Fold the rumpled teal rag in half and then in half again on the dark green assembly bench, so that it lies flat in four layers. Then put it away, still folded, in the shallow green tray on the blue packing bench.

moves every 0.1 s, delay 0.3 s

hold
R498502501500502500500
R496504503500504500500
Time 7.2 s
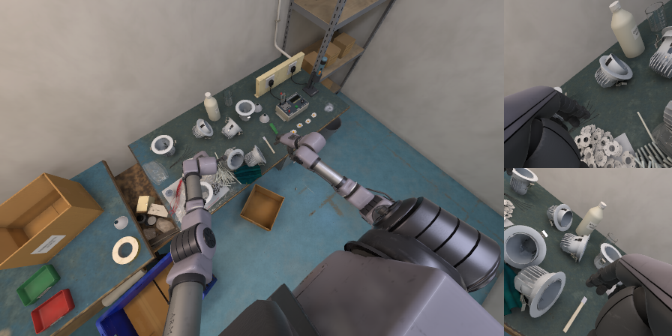C568 R539690352500600500437500578096t515488623i526605624m505606625r484606622l460602603e601635267 L439702337500600500563500422096t515512623i526395624m505394625r484394622l460398603e460616244

R495504502500504500500
R497502501
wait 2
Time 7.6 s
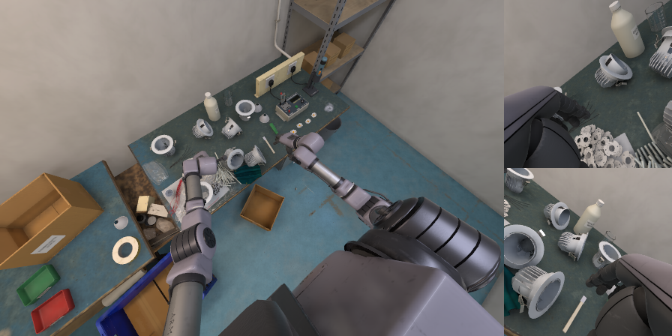C568 R537691353500600500440500580096t515488623i526605624m505606625r484606622l460602603e599636267 L439702337500600500563500422096t515512623i526395624m505394625r484394622l460398603e460616244

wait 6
B499503500
B494513500
B487528500
R499502497 B482541500
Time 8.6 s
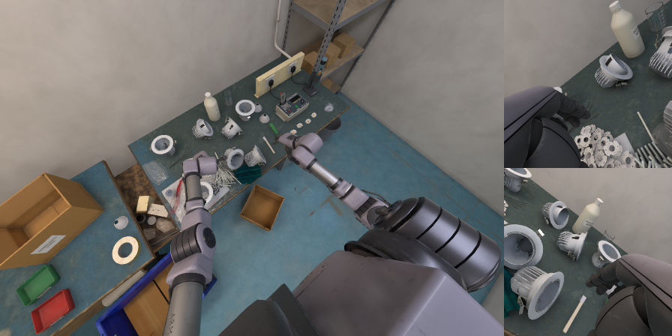C568 R537691353500600500440500580096t515488623i526605624m505606625r484606622l460602603e598637267 L439702337500600500563500422096t515512623i526395624m505394625r484394622l460398603e460616244

B479549500
B478549500
B480543500
B485532500
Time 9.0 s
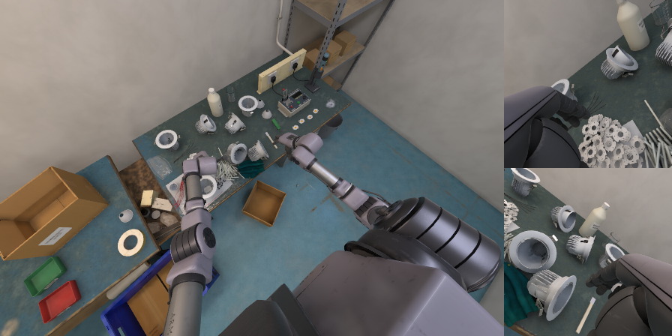C568 R537691353500600500440500580096t515488623i526605624m505606625r484606622l460602603e599637269 L439702337500600500563500422096t515512623i526395624m505394625r484394622l460398603e461616246

B493517500
hold
hold
hold
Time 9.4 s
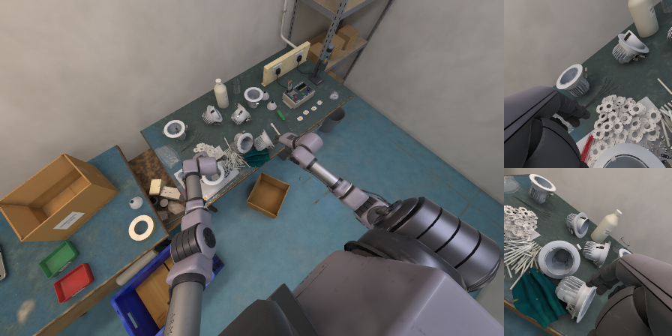C568 R537691352500600500440500580096t515488623i526605624m505606625r484606622l460602603e598637268 L439702336500600500563500422096t515512623i526395624m505394625r484394622l460398603e461616245

hold
hold
hold
R498502501500502500500 L489503494501496500500
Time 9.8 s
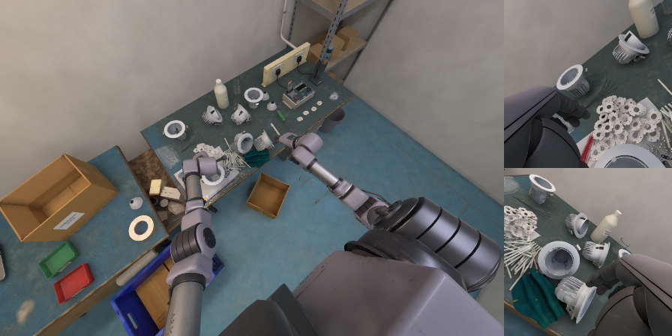C568 R537691353500600500440500580096t515488623i526605624m505606625r484606622l460602603e598637267 L439702337500600500563500422096t515512623i526395624m505394625r484394622l460398603e460616243

R495503502500503500500 L478506487501491499500
R492505502500504500500 L470509480501488499500
R492506503500506500500 L468508478502487500500
R491507504500507500500 L465508473502485500500
R490507504500507500500 L463508469503484500500
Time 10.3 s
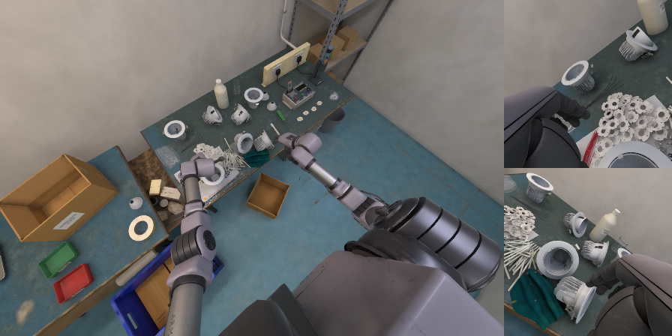C568 R536692353500600500442500582096t515488623i526605624m505606625r484606622l460602603e596638266 L435703334500600501568500426096t515512623i526395624m505394625r484394622l460398603e460619241

R489507504500506500500 L462507465503484500500
R490507504500506500500 L464505462503483501500
R490507504500507500500 L466503460503483501500
R490507504501507500500 L468501460504484502500
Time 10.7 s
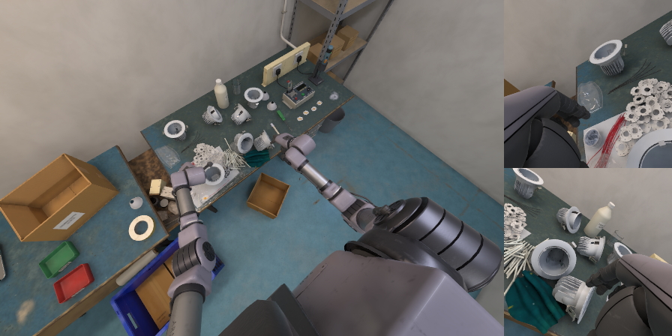C568 R532694355500600500450500587096t515488623i526605624m505606625r484606622l460602603e588641265 L420706324501600504582502442096t515512623i526395624m505394625r484394622l460398603e458627232

R490507504501507500500 L471498459504485502500
R491507504500507499500 L475496459504485502500
R490507504500507499500 L479494461505486502500
R490507504500506500500 L482492463505487503500
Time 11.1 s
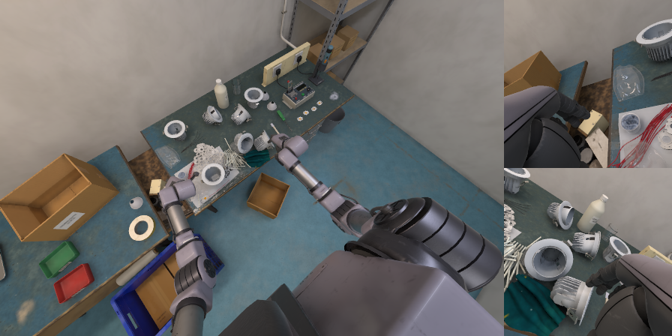C568 R528697357500600500459500591096t515488623i526605624m505606625r484606622l460602603e579644264 L405707307498600509593506464096t515512623i526395624m505394625r484394622l460398603e459636219

R490507503500506500500 L486490463505487503500
R491507504500507500500 L491489467505489502500
R490507504500507500500 L494489471505490501500
R491506503500506500500 L497489476504491501500
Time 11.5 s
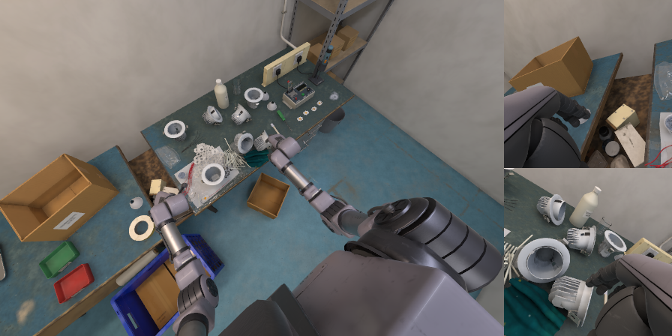C568 R524700358500600500468500595096t515488623i526605624m505606625r484606622l460602603e571645265 L396705290492598516598510485096t515512623i526395624m505394625r484394622l460398603e460642206

R493504503501505500500 L499490480504493501500
R494504503501504500500 L501491484504494501500
L501495491
hold
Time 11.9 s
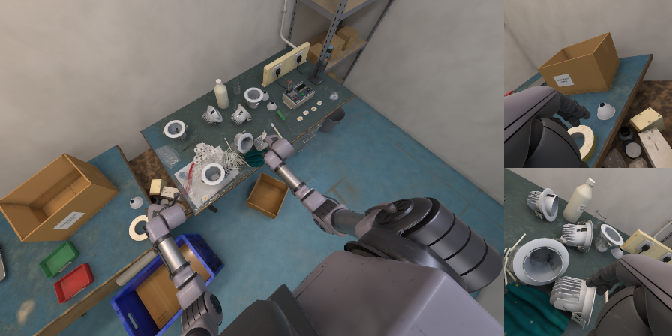C568 R520703360500600499477501597096t515488623i526605624m505606625r484606622l460602603e564646265 L393700278487597521599513501096t515512623i526395624m505394625r484394622l460398603e464645195

hold
hold
L500499500
hold
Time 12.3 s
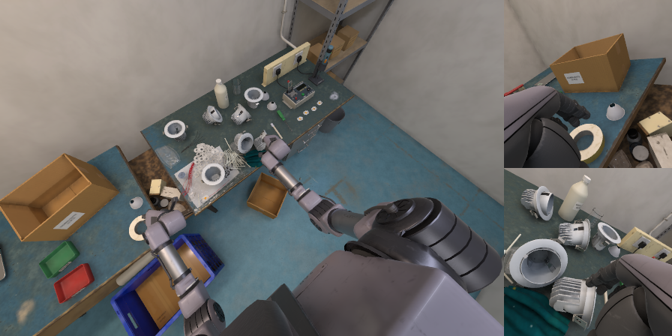C568 R518704360500600500481500598096t515488623i526605624m505606625r484606622l460602603e562646265 L393697273485596524599514507096t515512623i526395624m505394625r484394622l460398603e465646190

hold
R500499500e501504500 Le500505500
Re501507500 Le500508499
Re501509500 Le500509499
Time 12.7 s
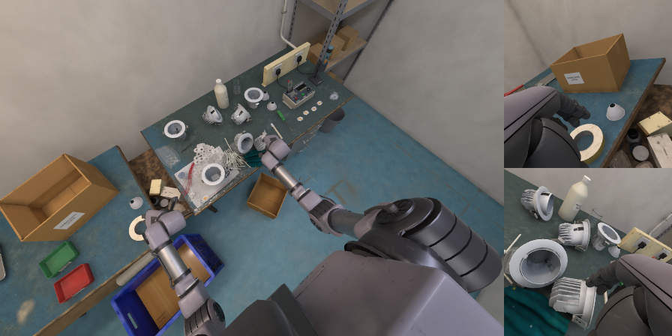C568 R518704360500600500481500598096t515488623i526605624m505606625r484606622l460602603e562646265 L393697273485596524599514507096t515512623i526395624m505394625r484394622l460398603e465646191

Re501509500 Le500509499
Re502511501 Le500511499
Re502512501 Le500513499
Re502514501 Le500514500
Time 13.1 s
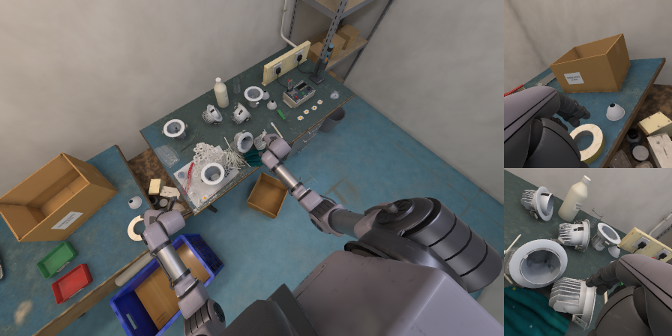C568 R518701360500600500481500598096t515488623i526605624m505606625r484606622l460602603e562645265 L393694273485596524599514507096t515512623i526395624m505394625r484394622l460398603e466646190

Re502515501 Le500515500
Re502516502 L500499500e499517500
Re502517502 Le499518500
Re501518503 Le499518501
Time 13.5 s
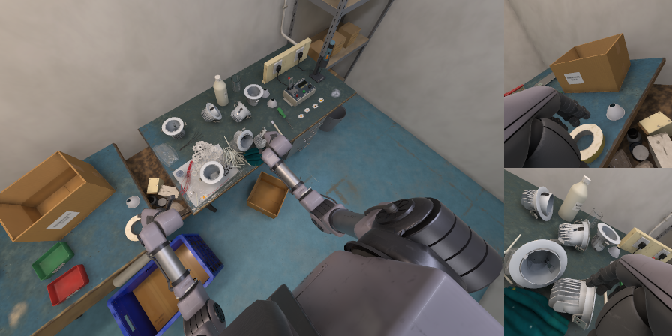C568 R518696361500600500481500598096t515488623i526605624m505606625r484606622l460602603e563645265 L393689273485596524599514507096t515512623i526395624m505394625r484394622l460398603e466646190

Re501519503 Le498519502
Re501520504 Le498520502
R500499500e501520504 Le497520503
Re501520505 Le497520503
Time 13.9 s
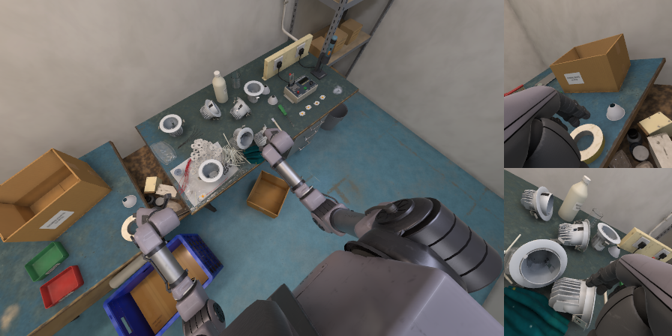C568 R518688360500600500481500598096t515488623i526605624m505606625r484606622l460602603e564645266 L393681273485596524599514507096t515512623i526395624m505394625r484394622l460398603e465645190

Re500520506 Le497520503
Re500520506 Le496520504
Re499520506 Le496520504
Re499520507 Le496520505
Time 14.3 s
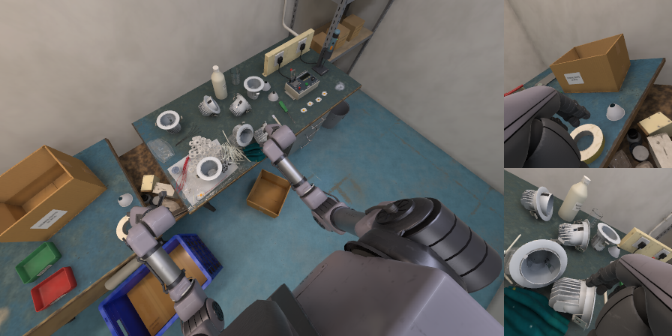C568 R518679360500600500481500598096t515488623i526605624m505606625r484606622l460602603e565644267 L393672273485596524599514507096t515512623i526395624m505394625r484394622l460398603e465645191

Re499520507 Le495520505
Re499519508 Le495519506
Re498519508 Le495519506
Re498519509 Le495519507
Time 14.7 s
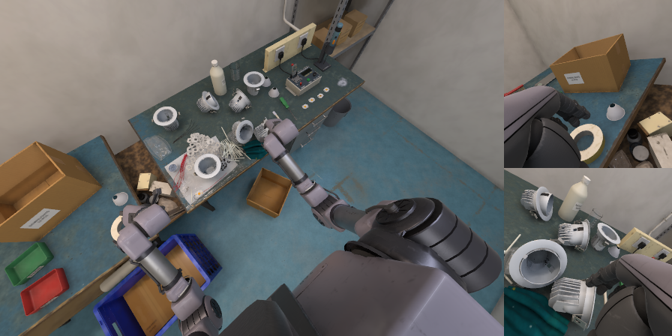C568 R518670360500600500481500598096t515488623i526605624m505606625r484606622l460602603e565644270 L393663273485596524599514507096t515512623i526395624m505394625r484394622l460398603e463645193

Re497519509 Le494519507
Re497518509 Le494518507
Re497518509 Le494518507
Re496518510 Le493518508
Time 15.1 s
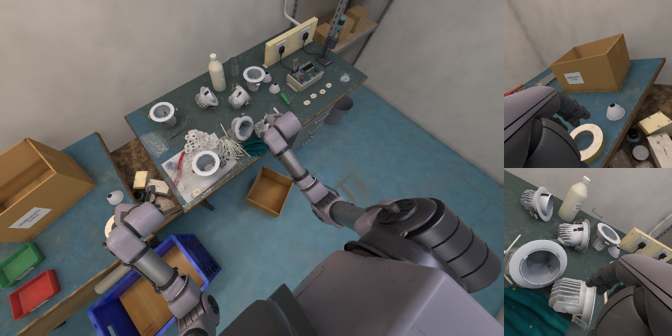C568 R518661360500600500481500598096t515488623i526605624m505606625r484606622l460602603e564643273 L393654273485596524599514507096t515512623i526395624m505394625r484394622l460398603e461644195

R500501500e496518510 Le493518509
Re496517511 Le493518509
Re495517511 Le493517509
Re495517512 Le493517510
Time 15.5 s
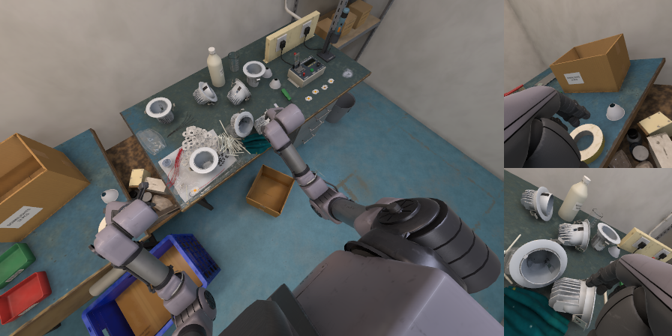C568 R518652360500600500481500598096t515488623i526605624m505606625r484606622l460602603e563642276 L393645273485596524599514507096t515512623i526395624m505394625r484394622l460398603e459643199

Re495515511 Le493515509
Re495513510 L499501500e493513508
Re496510508 Le494510506
R500501500e497509507 L500501500e496509506
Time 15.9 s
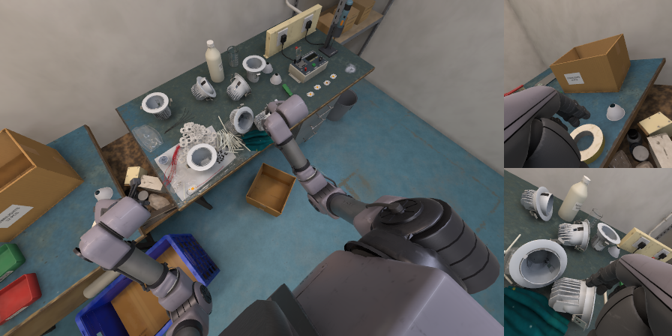C568 R518643360500600500481500598096t515488623i526605624m505606625r484606622l460602603e561640281 L393636273485596524599514507096t515512623i526395624m505394625r484394622l460398603e456641202

Re497507506 Le497508506
Re497506505 Le497506504
R500501500
Re498504503 L500501500e498504502
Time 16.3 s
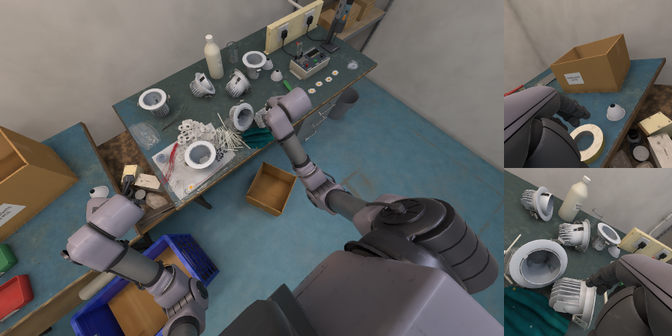C568 R518637360500600500481500598096t515488623i526605624m505606625r484606622l460602603e560639284 L393630273485596524599514507096t515512623i526395624m505394625r484394622l460398603e453640205

Le498504502
L500501500
hold
hold
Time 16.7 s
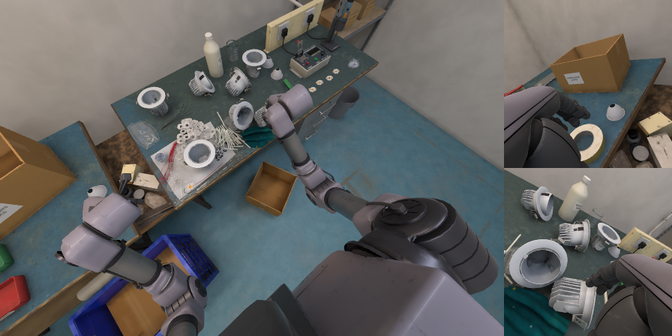C568 R518635360500600500481500598096t515488623i526605624m505606625r484606622l460602603e559639286 L393628273485596524599514507096t515512623i526395624m505394625r484394622l460398603e452639207

hold
R496510498t500503501i500497501m500497500r500497500l501498501
R492521495t500507501i499493501m500493500r501493500l501495503
R488529492499499500500t500510501i499490501m500490500r501490500l502493504
R487532491t500511500i499490500m500489500r501490500l501494503
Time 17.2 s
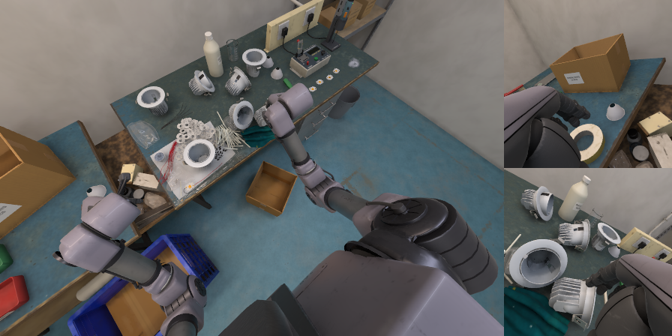C568 R518634360500600500481500598096t515488623i526605624m505606625r484606622l460602603e559639286 L393627273485596524599514507096t515512623i526395624m505394625r484394622l460398603e452640207

R487533492500499500500t500510500i499491500m500489500r501490500l501493503
R487533493t500510500i499490500m500489500r501489500l502493503
R488533495500499500500t500511500i499490500m500489500r501489500l502491502
R490534498t500511500i499490500m500489500r501489500l502490501
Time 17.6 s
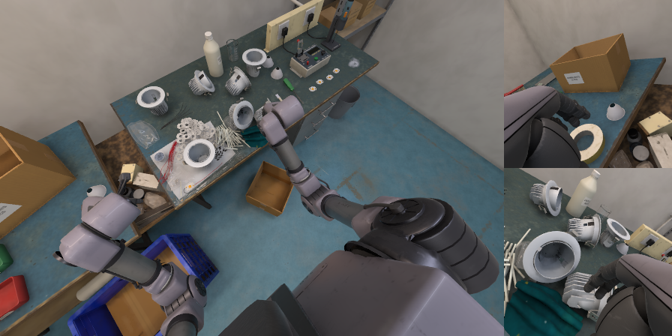C568 R514645358500600499480501598082t515498624i525595626m505596625r485596622l462595607e555642278 L393627273485596524599514507096t515512623i526395624m505394625r484394622l460398603e452640207

R492534504t500512500i499490500m500489500r501489500l502490500
R495533509t500510500i499489500m500489500r501489500l502490500
R497533512t500510500i499489500m500489500r501489500l502490500
R498532512t500509500i499489500m500489500r501490500l502490500
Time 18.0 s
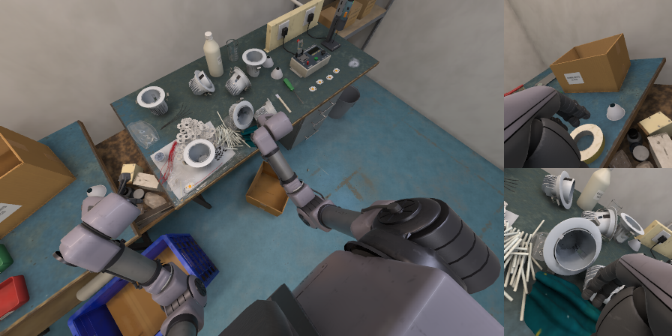C568 R509659356500600499479501598057t515511624i524583626m505583625r486583622l464584610e551645269 L393627273485596524599514507096t515512623i526395624m505394625r484394622l460398603e452640207

R498525509t500509500i499494500m500495500r500495500l502492500
R499519506t500503500i500496500m500496500r500496500l501496500
R500509504t500503500l501497500
Rt500505499i500494499m500497500r500496500l501496500
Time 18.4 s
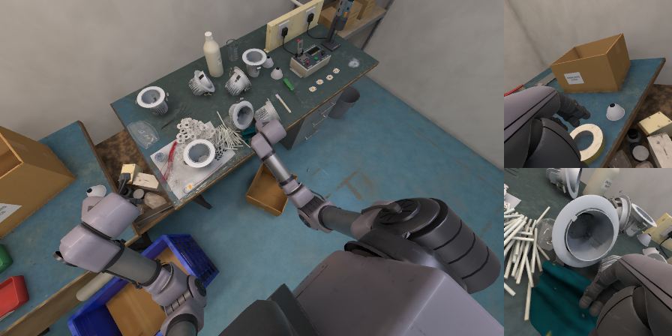C568 R507673360500600499479501598031t515523624i522569626m505569625r487569622l467571610e552645268 L393627273485596524599514507096t515512623i526395624m505394625r484394622l460398603e452640207

R500500500t500501500i500499500m500499500r500499500l500499500
hold
Rt500499500m500501500r500501500
R500502500i500501500
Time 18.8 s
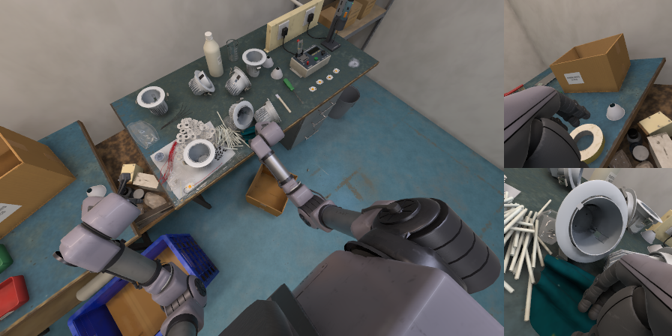C568 R507678362500600499479501598021t515528624i522564626m505565625r488565622l468566610e552645269 L393627273485596524599514507096t515512623i526395624m505394625r484394622l460398603e452640207

R500504500
R500506500
R500506500
R500506500
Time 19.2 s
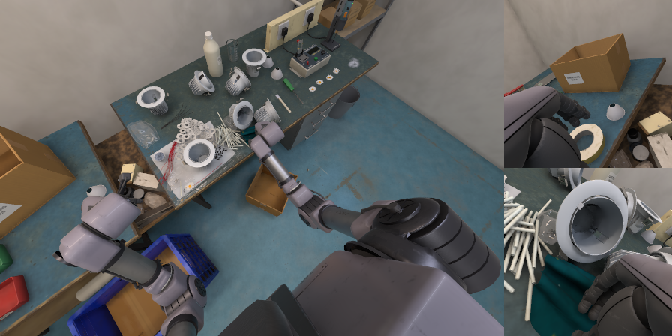C568 R507679362500600499479501598021t515529624i522564626m505565625r488565622l468566610e552645269 L393627273485596524599514507096t515512623i526395624m505394625r484394622l460398603e452640207

R500505500
R500506500
R500506500
R500506500
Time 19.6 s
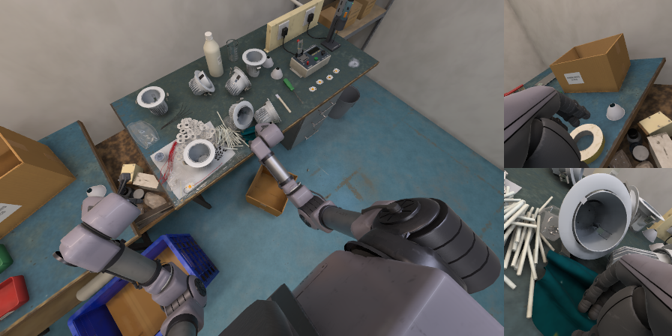C568 R507681362500600499479501598021t515529624i522565626m505565625r488565622l468566610e552645269 L393627273485596524599514507096t515512623i526395624m505394625r484394622l460398603e452640207

R500500500i500501500
hold
hold
hold
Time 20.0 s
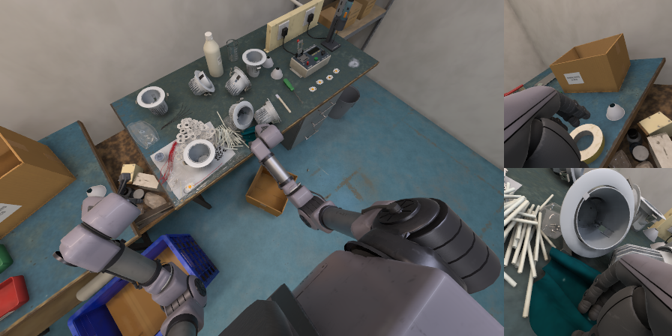C568 R507683362500600500479500598020t515528624i522563625m505564625r488565622l468566610e553645268 L393627273485596524599514507096t515512623i526395624m505394625r484394622l460398603e452640207

hold
hold
Ri500501500
R500502500
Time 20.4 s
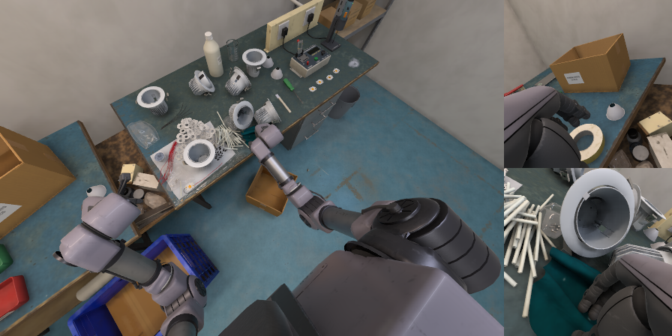C568 R507683362500600499479501598021t515529624i522565625m505565625r488565622l468566610e553645268 L393627273485596524599514507096t515512623i526395624m505394625r484394622l460398603e452640207

R500504500
R501505499
R501505499500499500500
hold
Rm500502501
Rt499501501
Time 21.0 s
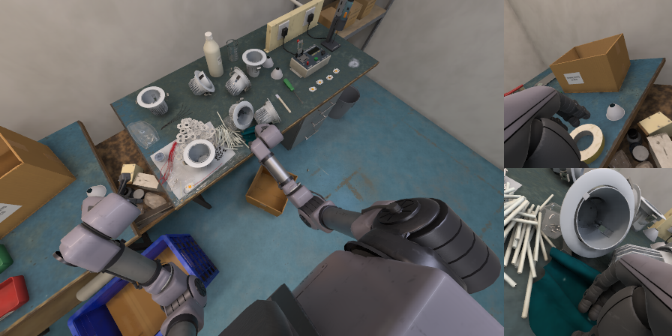C568 R507683362500600500479500598021t515528624i522564625m505564625r488565622l468566610e553645268 L393627273485596524599514507096t515512623i526395624m505394625r484394622l460398603e452640207

Ri500502501
hold
hold
R501506499499500499500
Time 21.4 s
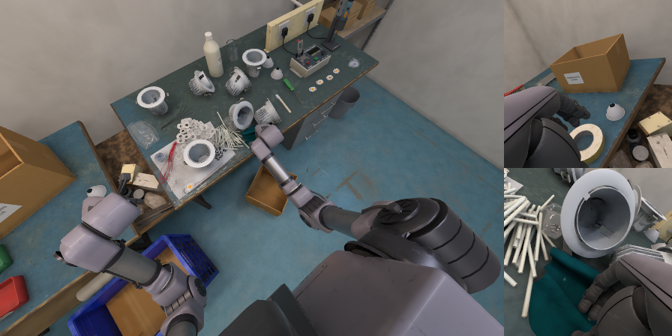C568 R507683362500600500478500597021t515528624i522564625m505564625r488565622l468566610e553645268 L393627273485596524599514507096t515512623i526395624m505394625r484394622l460398603e452640207

R501505499
Rt499501499
Ri500501500
hold
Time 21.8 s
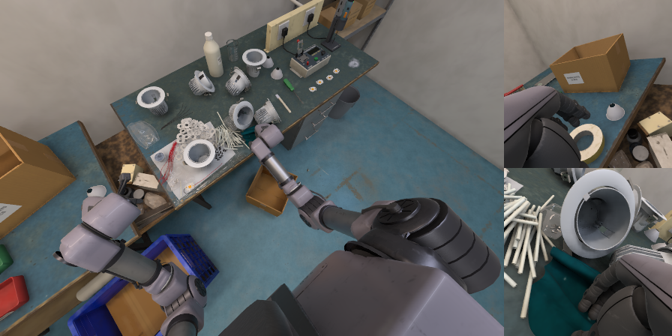C568 R507683362500600499478501598022t515528625i522565626m505565625r488565622l468566610e553645269 L393627273485596524599514507096t515512623i526395624m505394625r484394622l460398603e452640207

Rt500501500
hold
Rt501502500i500498500m500499500r500497500l501497500
R501505498t501505500i500495500m500495500r500494500l501494500
R501506498l501494500
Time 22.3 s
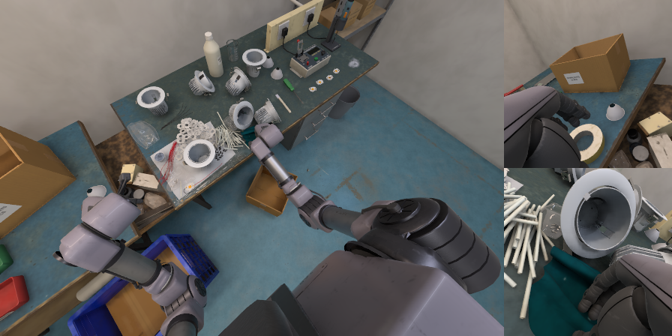C568 R507683362500600499478501597021t514529624i522565625m505565625r488565622l468566610e552645269 L393627273485596524599514507096t515512623i526395624m505394625r484394622l460398603e452640207

Rt500505500i500495500m500495500r501494500l501494500
Rt500505500i500495500m500495500r501494500l501494500
Rt500506500i500495500m500495500r501494500l501494500
Rt500506500i499494500m500495500r501494500l501493500
Rt500502499i499494500m500495500r501494499l501493499
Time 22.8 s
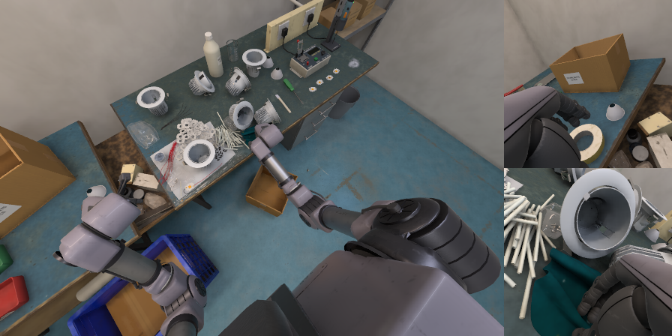C568 R507683362500600499478501597013t515532625i522560625m505560625r488559622l469560610e552645269 L393627273485596524599514507096t515512623i526395624m505394625r484394622l460398603e452640207

R501505499i499494500m500495500r501494499
Ri499494499m500495500
Ri500495499m500495500
Rt501509498i500495498m500499499r500499500
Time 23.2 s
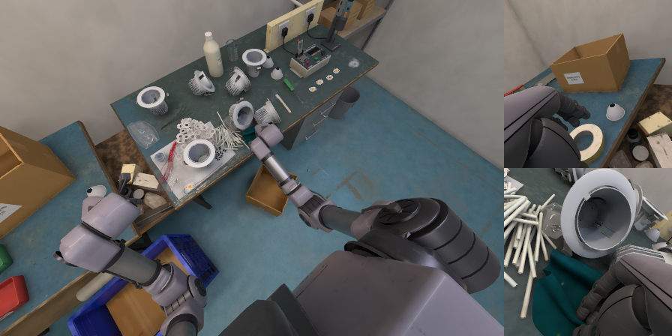C568 R507683362500600499478501597005t514534625i521554626m505554625r489551622l471551610e552645269 L393627273485596524599514507096t515512623i526395624m505394625r484394622l460398603e452640207

R501505498t503524492i499489495m500496497
R501506498t505537483i499482491m500493495
Rt506539480i498481490m500491495
Ri498480490
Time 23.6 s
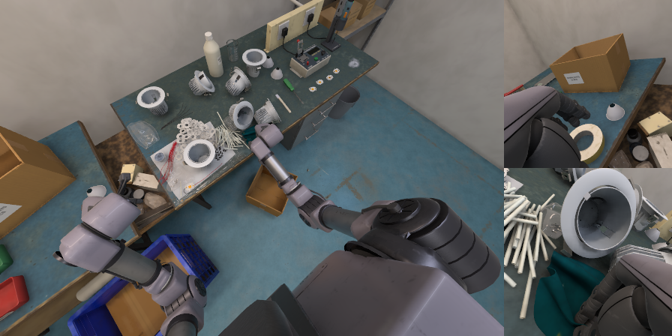C568 R507683362500600499478501597000t514534624i520548625m505548625r489547621l472549609e552645269 L393627273485596524599514507096t515512623i526395624m505394625r484394622l460398603e452640207

Rt506537481
hold
Rm500490495
Ri498479489
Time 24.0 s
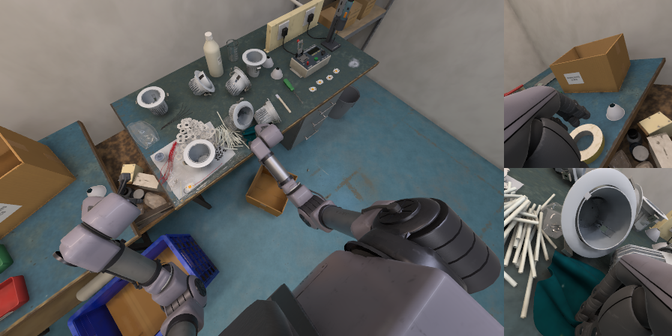C568 R507683362500600499478501597000t514537624i521549625m505549624r489547621l472549609e552645269 L393627273485596524599514507096t515512623i526395624m505394625r484394622l460398603e452640207

Rt506537481
R500499499
R501492496
R502483494
R503470492501501500500
R502458491503502501500
R501451490506505501500
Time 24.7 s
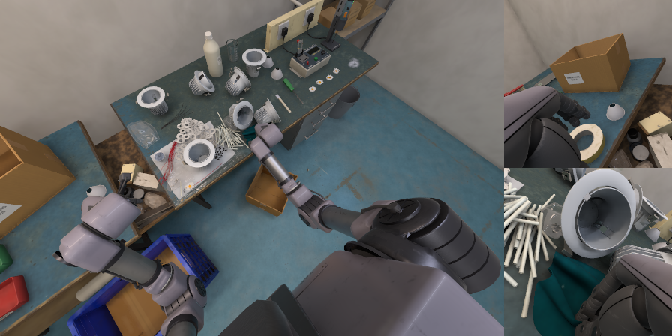C568 R507681362501600499478501597000t514538624i521549625m505549625r489547621l472549609e552645269 L393627273485596524599514507096t515512623i526395624m505394625r484394622l460398603e452640207

R501448490509507502500
R501446492511509502500
R501447495511510501500
R499446499510510500500
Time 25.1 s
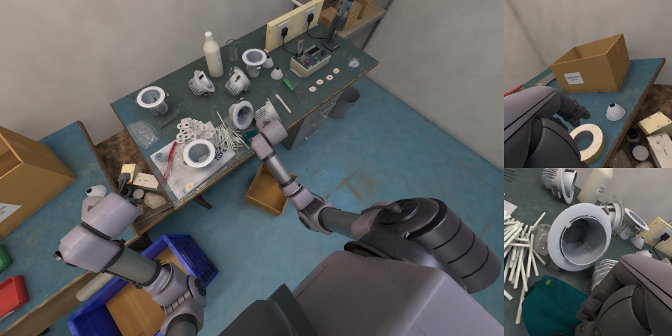C568 R508665358500600504481496598000t514538624i521549625m505549625r489547621l472549609e551645266 L393627273485596524599514507096t515512623i526395624m505394625r484394622l460398603e452640207

R498445501510510500500
R498447503509510500500
R499452503508510499500
R499460502507508499500
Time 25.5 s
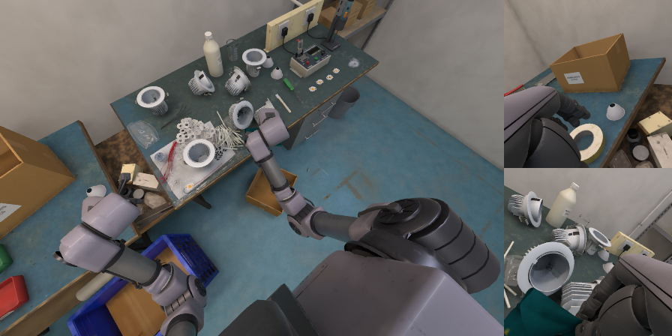C568 R508642356499598519495481598000t514538624i521549625m505549625r489547621l472549609e541644263 L393627273485596524599514507096t515512623i526395624m505394625r484394622l460398603e452640207

R499470501506506500500
R500484501
R500495500501501500500
hold
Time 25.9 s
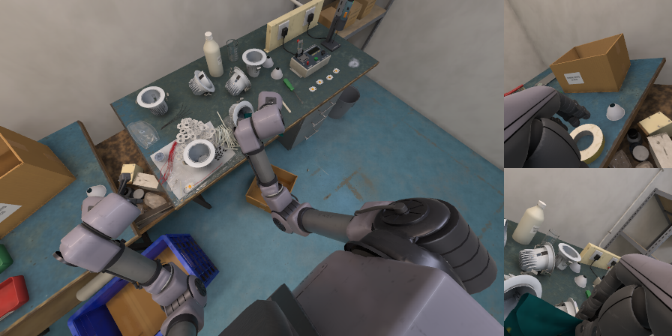C568 R508622358503595531508469595000t514538624i521549625m505549625r489547621l472549609e527639266 L393627273485596524599514507096t515512623i526395624m505394625r484394622l460398603e452640207

hold
hold
hold
B500499500
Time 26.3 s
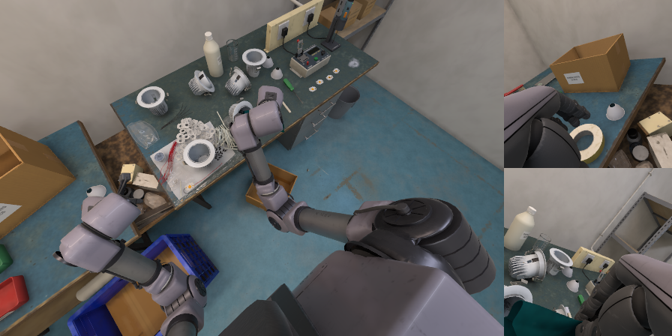C568 R508618358503594534511466593000t514538624i521549625m505549625r489547621l472549609e524638266 L393627273485596524599514507096t515512623i526395624m505394625r484394622l460398603e452640207

B501494500
B501488500
B502481500
B503475500
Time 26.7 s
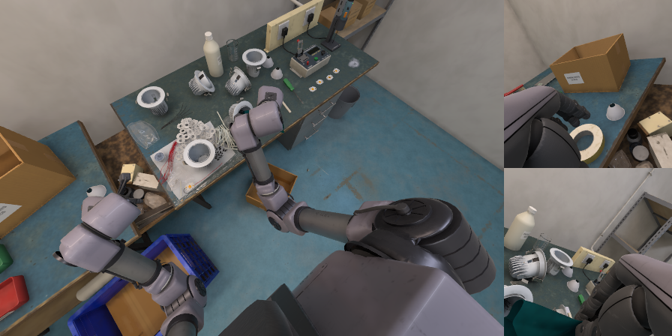C568 R508618358503594534511466593000t514538624i521549625m505549625r489547621l472549609e524638266 L393627273485596524599514507096t515512623i526395624m505394625r484394622l460398603e452640207

R501500501 B503468500
B504463500
B505458500
B505452500
